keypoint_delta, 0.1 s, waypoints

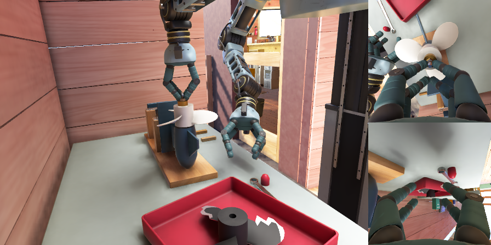R 139 278 630, -23 64 -73, 95 0 -30, 50, tips 19 -33 131, 19 33 131, -19 33 131, -19 -33 131. L -12 123 684, 0 100 0, -100 0 4, 6, tips 19 12 130, 19 -11 130, -19 -7 129, -19 7 129. Base. Camera 355, -2 29 96, 100 7 0

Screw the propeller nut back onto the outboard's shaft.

R500499499504501499496501502t500500500i500500500m500500500r500500500 L508502497509500510492500494t500496499i500505499m500502499r500498499 B500500500
